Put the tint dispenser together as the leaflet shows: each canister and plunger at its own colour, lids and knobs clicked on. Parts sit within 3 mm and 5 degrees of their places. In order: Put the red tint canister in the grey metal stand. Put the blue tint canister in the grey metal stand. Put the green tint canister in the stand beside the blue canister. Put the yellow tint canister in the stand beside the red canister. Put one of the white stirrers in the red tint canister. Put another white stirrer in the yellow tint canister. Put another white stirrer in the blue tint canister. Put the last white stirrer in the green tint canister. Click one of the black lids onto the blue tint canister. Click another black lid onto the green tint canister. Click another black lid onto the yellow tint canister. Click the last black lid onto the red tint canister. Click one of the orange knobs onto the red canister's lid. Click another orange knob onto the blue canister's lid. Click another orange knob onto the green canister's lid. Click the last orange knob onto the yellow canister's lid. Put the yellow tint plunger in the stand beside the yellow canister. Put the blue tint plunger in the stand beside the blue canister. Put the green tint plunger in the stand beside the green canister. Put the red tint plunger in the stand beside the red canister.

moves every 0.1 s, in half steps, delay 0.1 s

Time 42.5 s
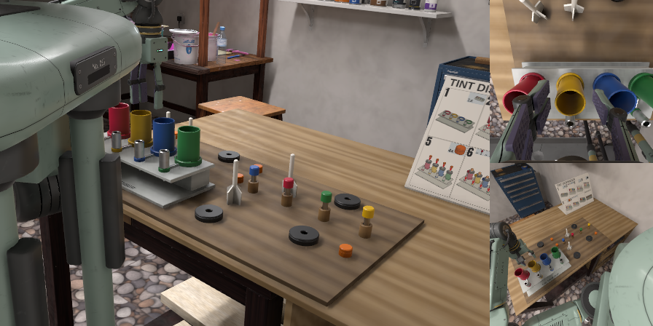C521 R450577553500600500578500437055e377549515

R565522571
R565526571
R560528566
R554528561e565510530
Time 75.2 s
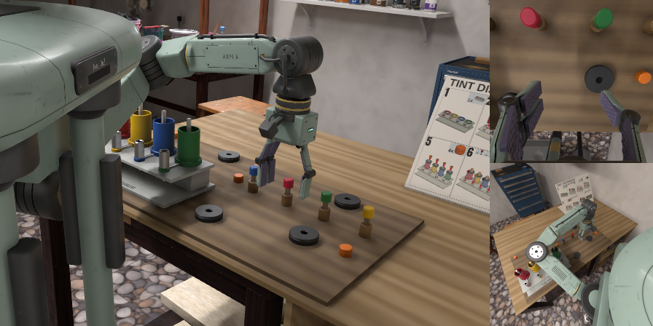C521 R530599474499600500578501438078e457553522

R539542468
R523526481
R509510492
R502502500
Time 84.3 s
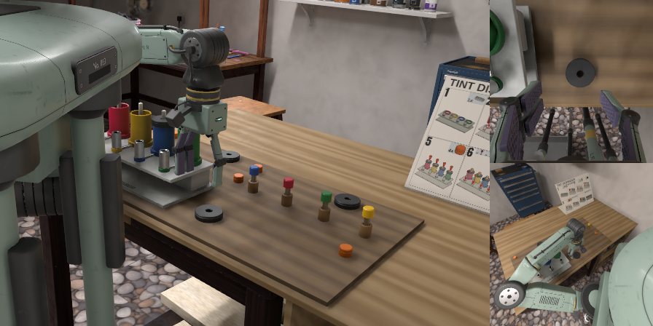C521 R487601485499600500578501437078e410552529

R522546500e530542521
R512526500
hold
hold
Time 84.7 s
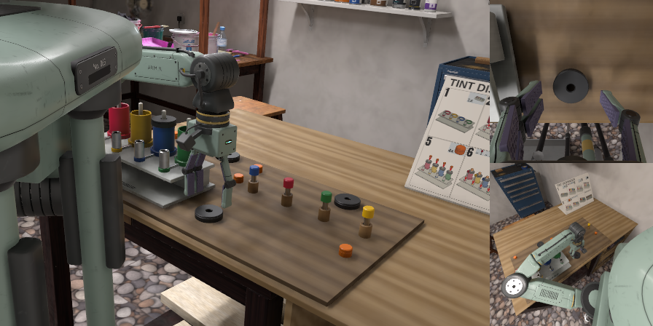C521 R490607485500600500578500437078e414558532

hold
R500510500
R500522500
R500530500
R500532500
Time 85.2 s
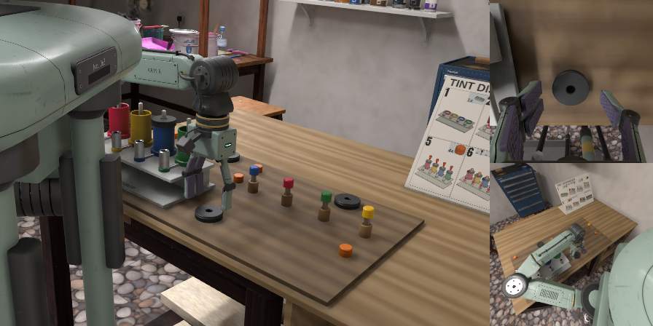C521 R490610485500600500578500437078e414559533

R500528500
R498518500
R500508500
hold
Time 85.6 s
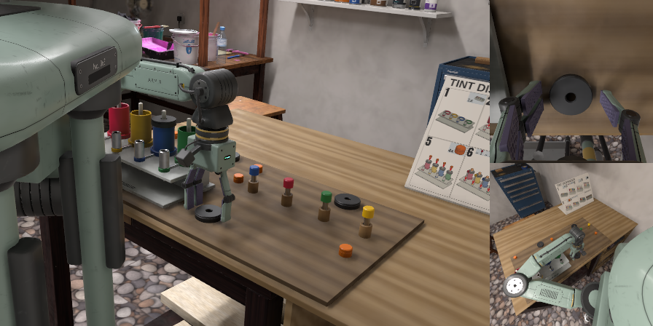C521 R490615485500600500578500437078e414561533

hold
R500500500500500500469
hold
hold
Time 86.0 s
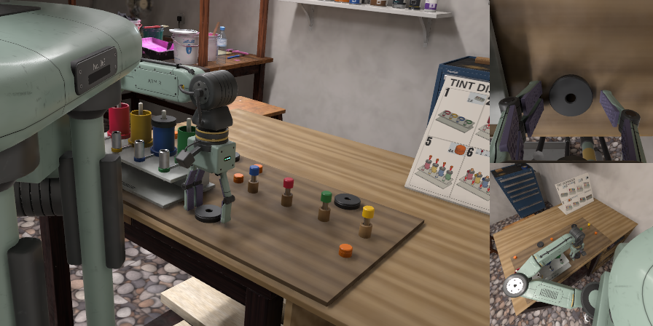C521 R490615485500600500578500437073e414561533

hold
hold
hold
R500498500
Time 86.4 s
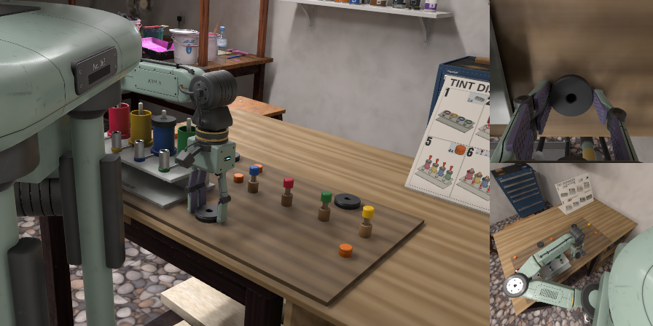C521 R490615485500600500578500437057e414561533

R500484500
R498466502
R497442507
R496424511
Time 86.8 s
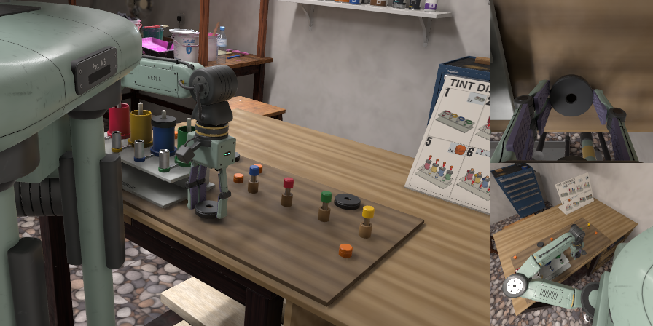C521 R490610485500600500578500437057e413559533

R493412518
R490406522
R487408527e484466483
R484410534
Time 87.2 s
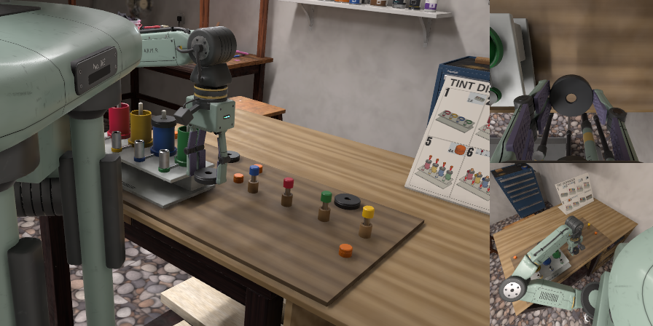C521 R488591489501600500578499437057e410553530

R482416544
R478422553
R472436566
R468454575
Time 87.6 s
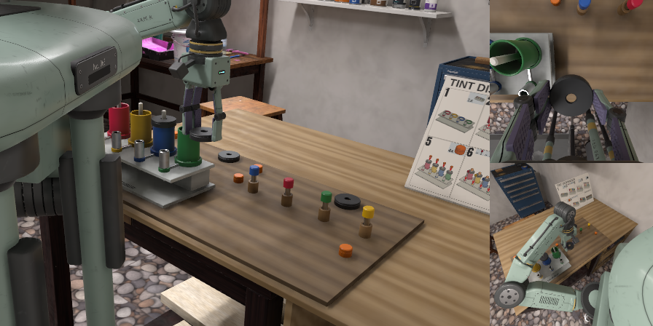C521 R484573499501600499577499437057e406550528

R465480580e458504492
R466500578e451500487
R475510560e462502491
R483514540e472498491
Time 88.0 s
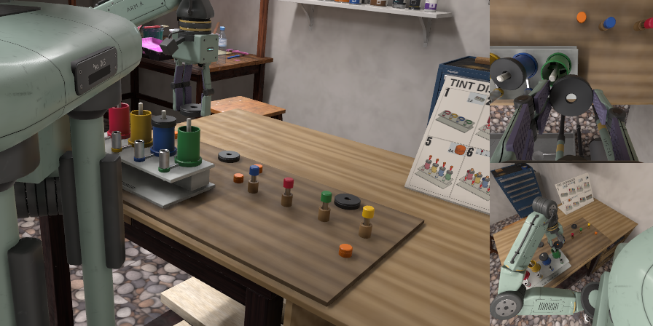C521 R476569516500600499578499437057e397551526

R492510520e482494491
hold
hold
hold
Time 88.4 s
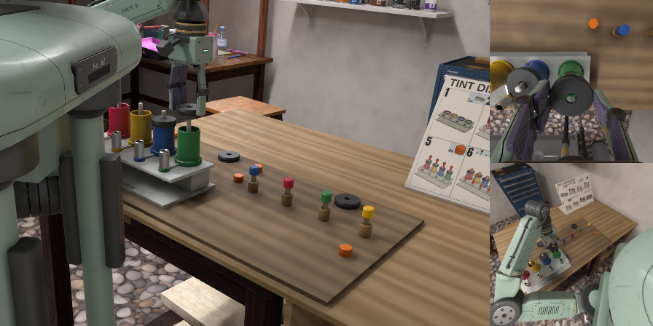C521 R475571519500600500578500437057e395551525

R500508500
R500516502
R500522502
R500522500
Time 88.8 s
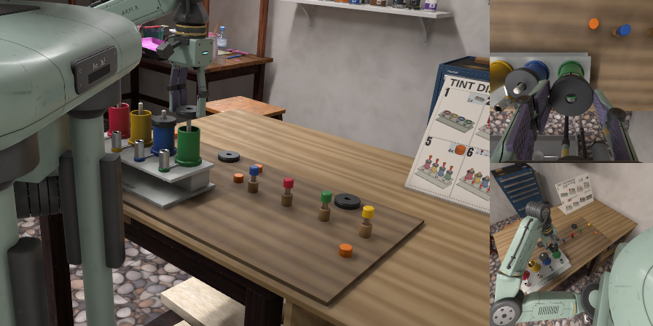C521 R475573520500600500578500437057e394552526

R500526500
R500530500e487500494
R500528500e481488487
R498522500e486488489
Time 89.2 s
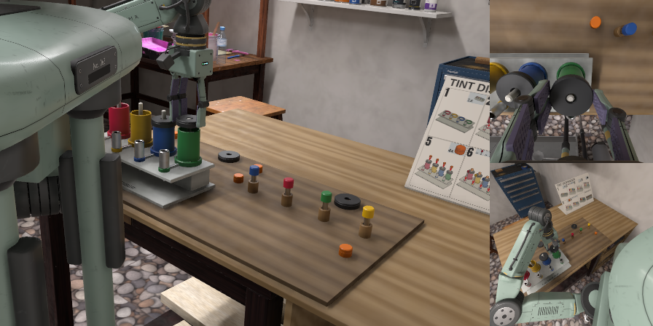C521 R475579520500600500578500437057e391553525

R498518500e491500496
R500518500e496504499
R500516500e498506500
R500516500
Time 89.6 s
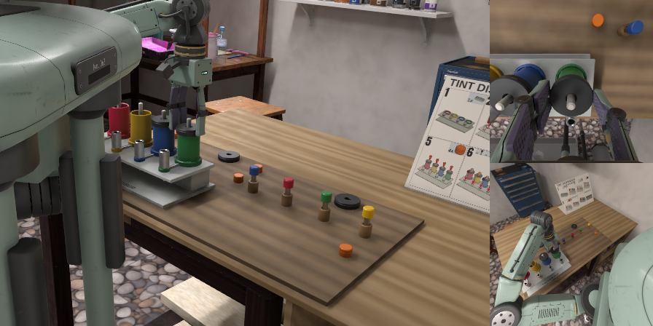C521 R475582520500600500578500437057e390553524

hold
R500516502
hold
hold
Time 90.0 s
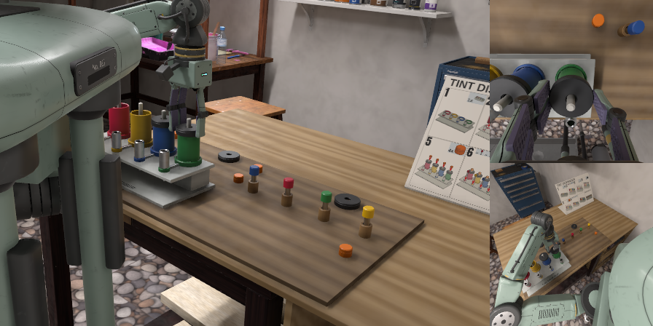C521 R475583520501600500578500437057e390553524

R500506500
R500502500500500500510
R500500500500500500509
hold
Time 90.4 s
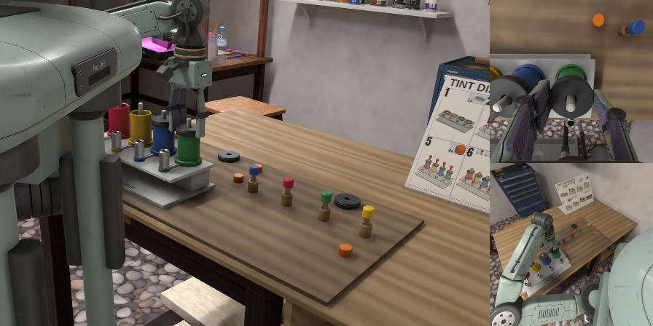C521 R475583520500600500578500437060e390553524

hold
R500496500
R500482500
R504464499
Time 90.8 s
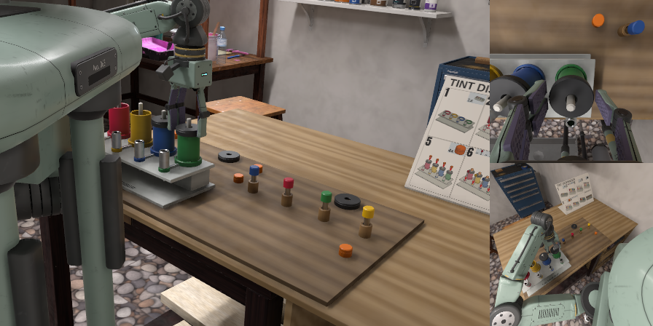C521 R475582520501600500578500437066e390552524

R518448499
R536440497500500500512
R564456494
R590484489e584466504
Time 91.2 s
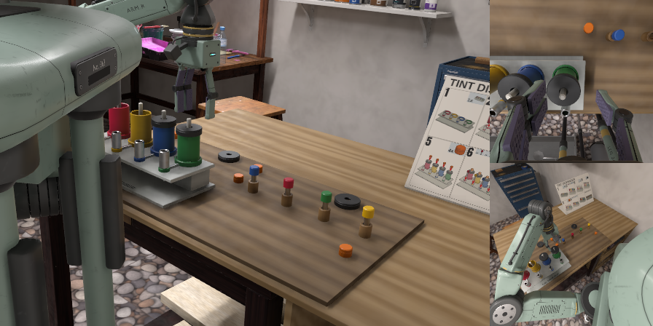C521 R483570519500600500578500437074e400546524

R602508489e591474505
R604522488500500500500e591486505
R602530489e596514514
R602536489e601532519
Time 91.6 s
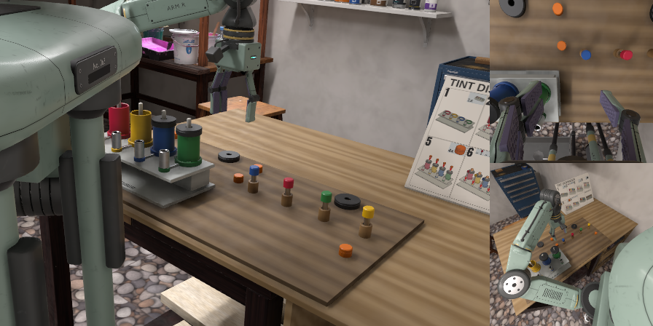C521 R504574516499600499578500437078e420543525

R602542489
R598544489
R596546490
R596550490e583520488
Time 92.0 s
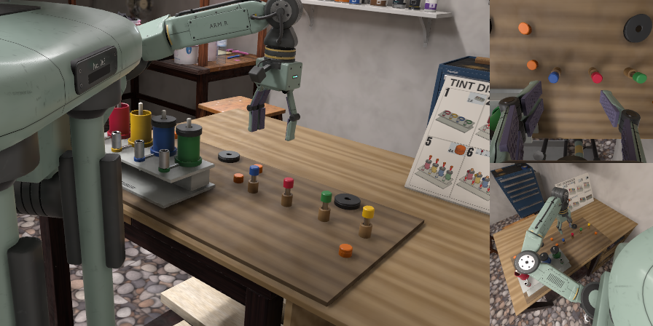C521 R526583514499600499578500437078e441549526

R594552490e581520485
R592552490e580524483
R594556490e583530478
R594556490e582532472
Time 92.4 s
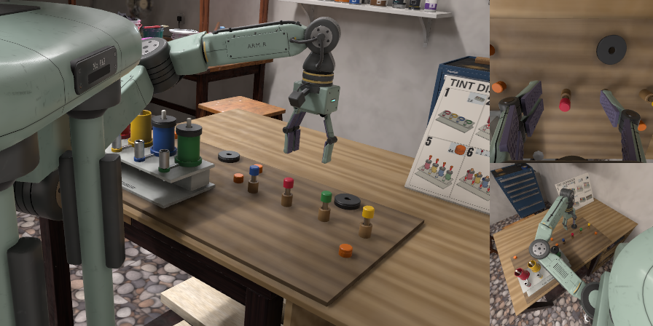C521 R546594512499600499578500437078e459554522

R588556489e576530469
R580554491
R560546495
R540536496
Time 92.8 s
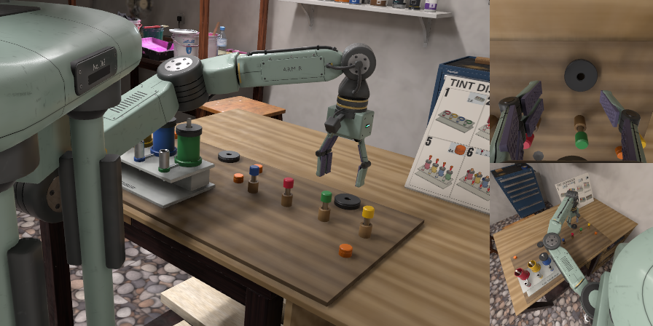C521 R563604510499600499578500437078e475561515

R518520499
hold
hold
R502512502
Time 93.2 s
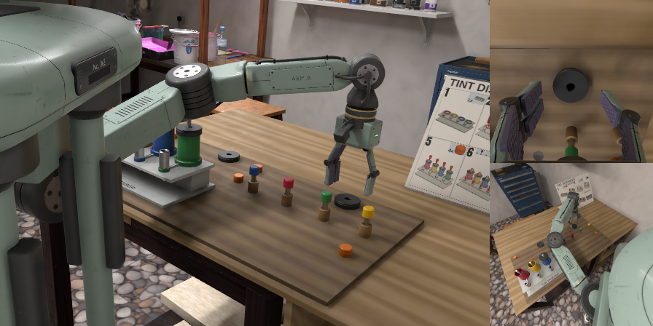C521 R565607510500600500578500437078e476562514

R502524502
R500532502
R498532502
R500526500
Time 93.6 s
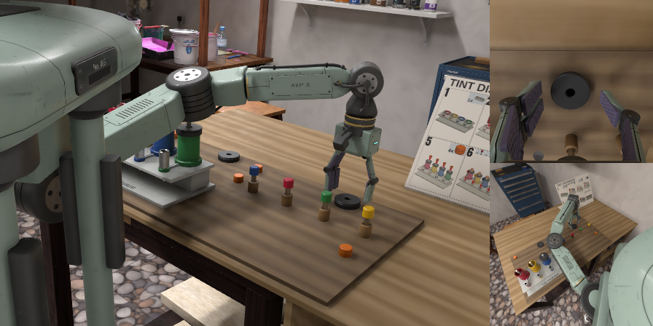C521 R565613510500600500578500437078e476565516

R500520500
R500510500
hold
hold
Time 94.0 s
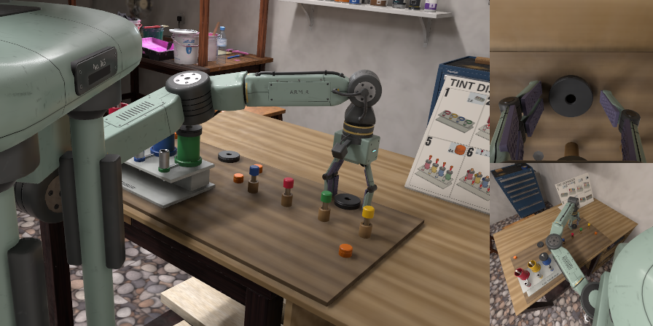C521 R565616510500600500578500437078e476567516

R500500500500500500469
hold
hold
hold
hold
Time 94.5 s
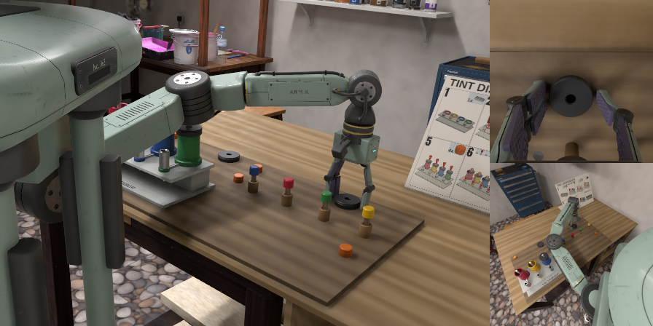C521 R565616510500600500578500437060e476567516

hold
hold
hold
R498490500
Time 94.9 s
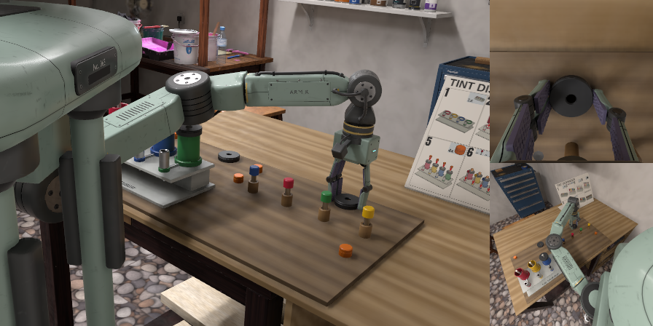C521 R565616510500600500578500437056e476567516

R494472501e495480497
R475454507
R448440516
R425436523
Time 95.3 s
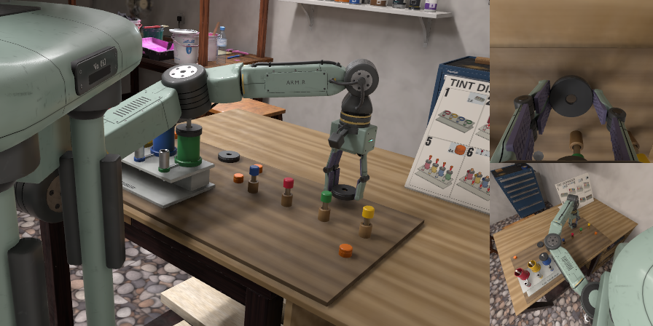C521 R560607512501600500578500437056e470561518

R413440525e423462531
R409444526e418462528
R406446528e415472526
R404450529e415476523
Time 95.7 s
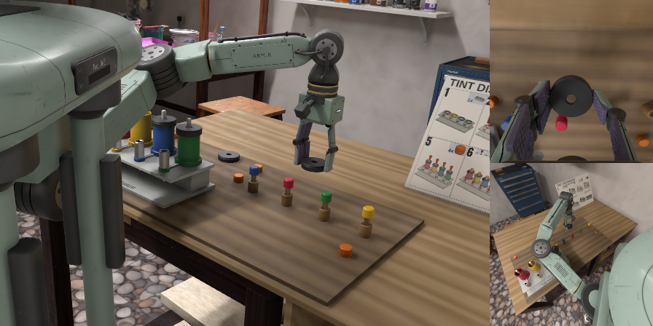C521 R540594517501600500578499437056e452554525

R402452529e412476517
R400454529e411480513
R402458529e414484508
R402460529e413488504
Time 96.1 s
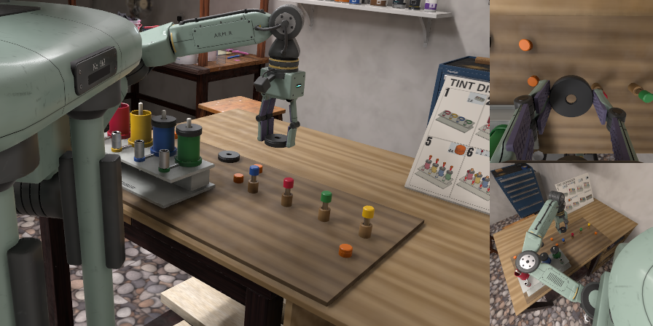C521 R519584524501600500578499437056e432550528

R400462529e414490500
R398462530e414494498
R400464529e418498495
R400468529e419500491
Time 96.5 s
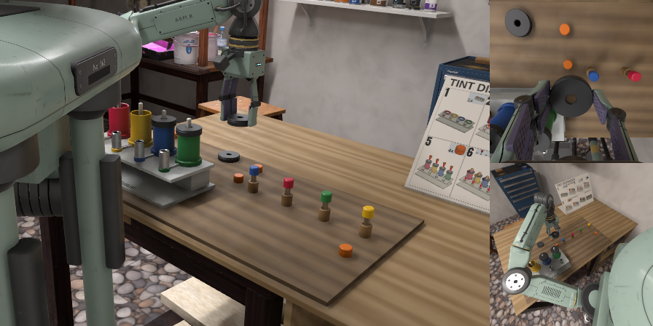C521 R497576530501600500578499437056e413548528

R398472530e418504487
R394474531e418508485
R396476530e421510483
R394480533e420506475
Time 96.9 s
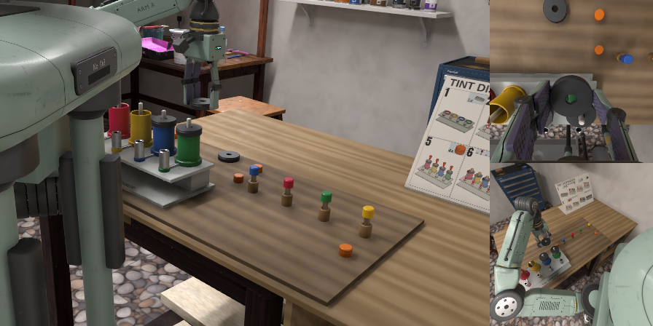C521 R475570536501600500578499437056e395550524

R394486533e418496463
R394494531e418496457
R399502528e425502457
R411510525e436508463
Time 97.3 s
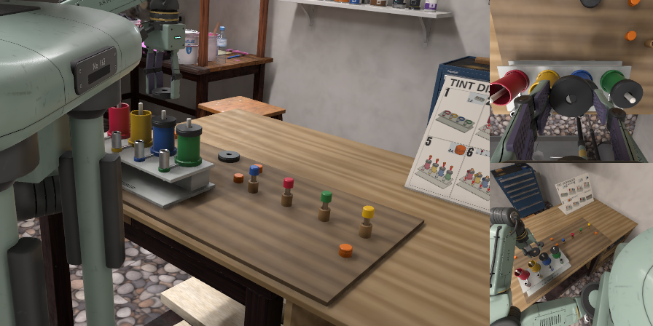C521 R452569543501600500578499437056e377550516

R437516520e455512476
R465514511
R487506505
hold
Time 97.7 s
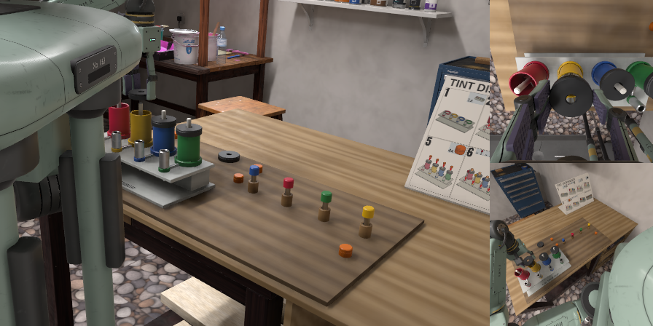C521 R443571545500600500578500437056e370552513

hold
hold
R500508500e497496493
R500516498e491492487
R500522498e489492486
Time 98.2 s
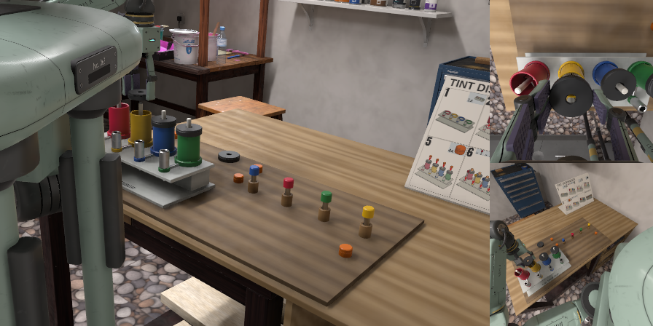C521 R443572546500600500578500437056e370551511

R500522500e489494488
R500526500e491504494
R500530500
R500528500
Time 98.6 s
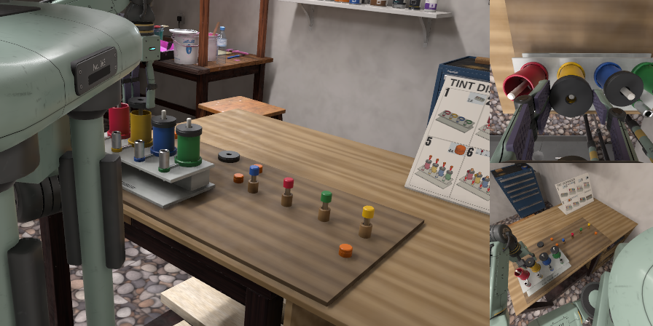C521 R443578545500600500578500437056e368552510

R500524500
R500520500
R500516500
R500516500
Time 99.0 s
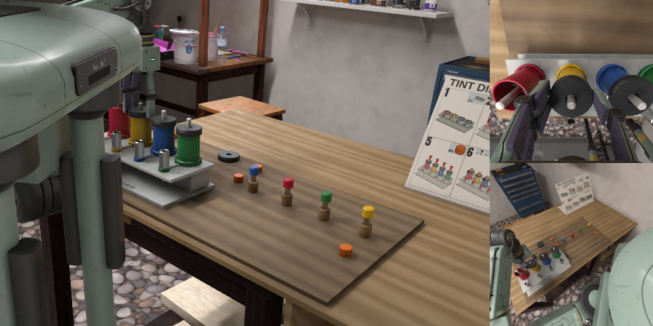C521 R443582545500600500578500437056e367554510

R500518500
R500518500
hold
hold
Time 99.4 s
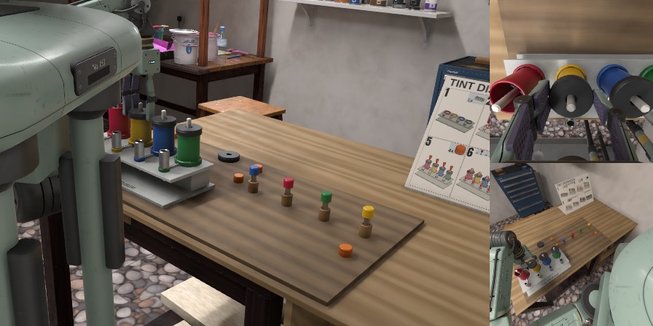C521 R443583545500600500578500437057e366555510

hold
R500506502
R500502502498500500510
hold
R500500500
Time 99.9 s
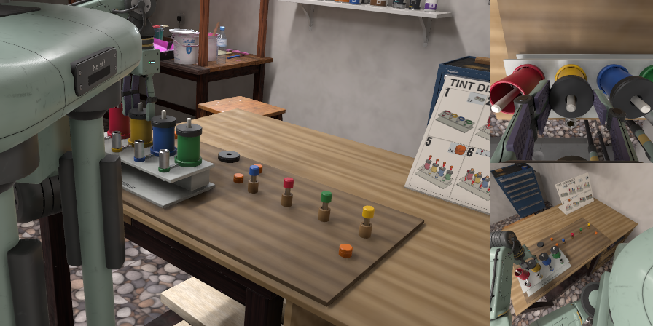C521 R443583545500600500578500437058e366555511

hold
R500496500
R500482500
R504464501e511476496
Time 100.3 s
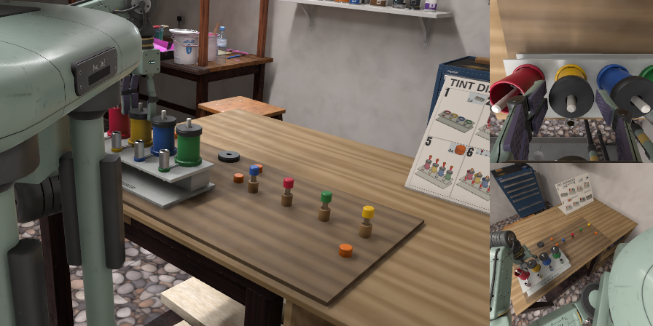C521 R443583545500600499578500437066e367554511

R522458508
R545464520502500500512
R569486531
R589510540
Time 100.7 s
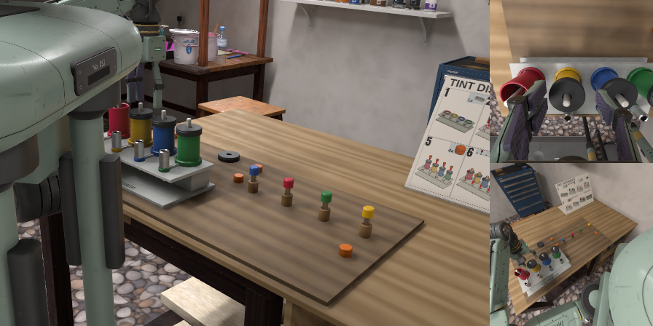C521 R450575548500600500578500437068e376549515

R596528543e582496545
R593538541e577502540
R591546539e577512540
R589556538e574520537
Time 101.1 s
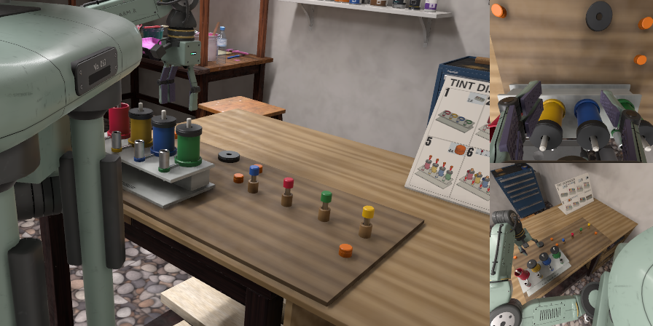C521 R470581557500600499578500437078e394549524

R585564539e570526533
R578568536502500500500e565532530
R571574531e560536527
R563578529e551538523
